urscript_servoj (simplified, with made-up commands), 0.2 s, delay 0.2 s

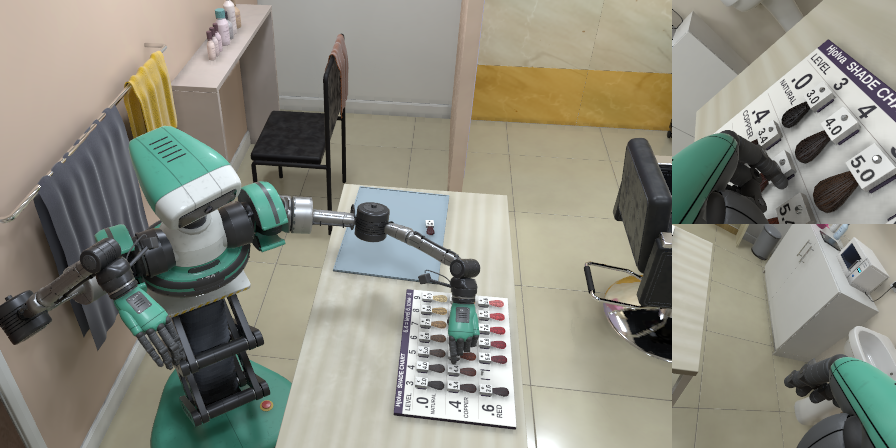R joints 123 56 -62 100 -86 96 -155, 502 -206 1171, 1 1 -100, 92 38 1, 96, tips 15 -12 123, 21 106 124, 4 106 125, -13 107 122, -28 104 102. L joints 85 65 -62 58 104 -70 -50, 615 488 872, 1 1 -100, -81 59 0, 29, tips 15 -18 124, 15 -79 125, 6 -44 69, -10 -40 61, -21 -39 55. Torso joints 162. Base. Camera 1506 -322 2191, -70 37 -61, 48 88 -2
right: servoj([2.1473, 0.9705, -1.0892, 1.7398, -1.5054, 1.6811, -2.7054])
right: rq_move(0)
right: set_thumb([0.015, -0.012, 0.123])
right: set_index([0.021, 0.106, 0.124])
right: set_middle([0.004, 0.106, 0.125])
right: set_ring([-0.013, 0.107, 0.122])
right: set_little([-0.028, 0.104, 0.102])
left: servoj([1.4916, 1.1379, -1.0740, 1.0126, 1.8153, -1.2225, -0.8691])
left: rq_move(178)
left: set_thumb([0.015, -0.018, 0.124])
left: set_index([0.015, -0.079, 0.125])
left: set_middle([0.006, -0.044, 0.069])
left: set_ring([-0.010, -0.040, 0.061])
left: set_little([-0.021, -0.039, 0.055])
set_torso([0.162])
set_base([0.000, 0.000, 0.0000])

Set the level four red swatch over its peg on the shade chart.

right: servoj([2.1480, 0.9706, -1.0889, 1.7410, -1.5051, 1.6816, -2.7043])
left: servoj([1.4773, 1.2961, -1.0448, 1.1823, 1.8220, -1.2233, -0.7075])
left: rq_move(176)
left: set_thumb([0.015, -0.016, 0.124])
left: set_index([0.015, -0.078, 0.125])
left: set_middle([0.006, -0.043, 0.074])
left: set_ring([-0.010, -0.040, 0.064])
left: set_little([-0.021, -0.039, 0.059])
set_base([0.000, 0.000, -0.0001])
